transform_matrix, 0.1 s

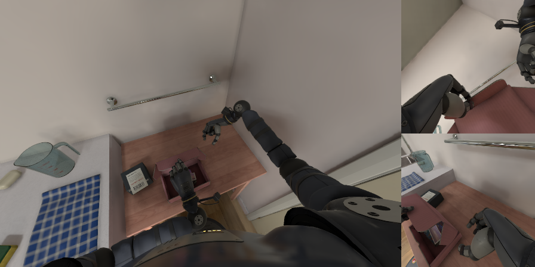R 506 -126 200, -53 36 -77, 76 61 -23, 27, tips 15 18 125, 15 75 125, 7 44 74, -10 40 66, -22 39 59. L 397 33 224, 92 25 -30, -29 -8 -95, 0, tips 15 -41 124, 16 -53 126, 6 -45 63, -10 -43 56, -22 -42 51. Base. Head -10 52. Camera 124 -13 762, 61 -11 -79, -17 -98 0
right matrix: -0.386 0.758 -0.525 0.506 0.706 0.610 0.361 -0.126 0.594 -0.231 -0.771 0.200; gripper: 0.027; thumb: 0.015 0.018 0.125; index: 0.015 0.075 0.125; middle: 0.007 0.044 0.074; ring: -0.010 0.040 0.066; little: -0.022 0.039 0.059
left matrix: 0.261 -0.286 0.922 0.397 -0.965 -0.081 0.248 0.033 0.004 -0.955 -0.297 0.224; gripper: 0.000; thumb: 0.015 -0.041 0.124; index: 0.016 -0.053 0.126; middle: 0.006 -0.045 0.063; ring: -0.010 -0.043 0.056; little: -0.022 -0.042 0.051
base: 0.000 0.000 0.000
head: -0.176 0.907

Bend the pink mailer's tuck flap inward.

right matrix: -0.386 0.758 -0.525 0.507 0.706 0.610 0.361 -0.126 0.594 -0.231 -0.771 0.200; thumb: 0.015 0.018 0.124; index: 0.015 0.076 0.125; little: -0.021 0.039 0.059
left matrix: 0.266 -0.399 0.878 0.400 -0.964 -0.109 0.243 0.034 -0.001 -0.911 -0.413 0.233; thumb: 0.019 -0.060 0.115; index: 0.021 -0.030 0.115; little: -0.021 -0.041 0.051
